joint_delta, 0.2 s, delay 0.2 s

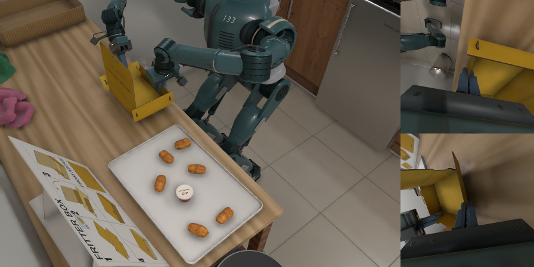R joints 82 61 -80 113 -74 53 -129, 461 -128 891, 21 67 -71, 0 -73 -69, 1. L joints 117 31 -112 108 -63 60 -21, 412 36 898, 0 -30 -95, 100 1 0, 1. Torso joints 262. Base. Camera 905 907 1777, -41 -52 -75, -80 60 1

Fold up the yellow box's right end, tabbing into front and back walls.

R584405435503363626635499 L480498486505478476504499 T499
